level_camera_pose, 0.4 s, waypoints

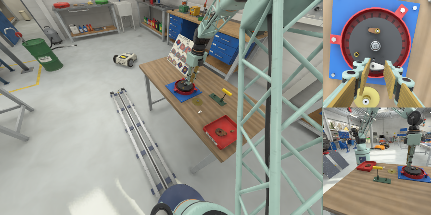R 246 580 752, 0 100 1, 86 0 51, 32. Base. Camera 697, 0 78 62, 100 0 0
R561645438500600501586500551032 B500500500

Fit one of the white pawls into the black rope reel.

R561650439500600500586500552000
